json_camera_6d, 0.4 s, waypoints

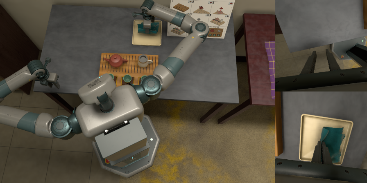R 67 -423 1630, 2 31 95, 7 -95 31, 4. L -511 -35 1439, 2 32 95, 99 13 -7, 36. Base. Camera 2264, -2 -32 -95
{"right": {"position": [0.067, -0.423, 1.630], "rotation": [-0.998, -0.054, 0.043, 0.065, -0.948, 0.312], "gripper": 0.004}, "left": {"position": [-0.511, -0.035, 1.439], "rotation": [0.145, -0.937, 0.317, 0.989, 0.130, -0.066], "gripper": 0.036}, "base": [0.000, 0.000, 0.000]}

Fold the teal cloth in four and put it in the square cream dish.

{"right": {"position": [0.067, -0.390, 1.645], "rotation": [-0.998, -0.054, 0.041, 0.065, -0.947, 0.315], "gripper": 0.000}, "left": {"position": [-0.511, -0.035, 1.439], "rotation": [0.145, -0.938, 0.316, 0.989, 0.130, -0.066], "gripper": 0.036}, "base": [0.000, 0.000, 0.000]}
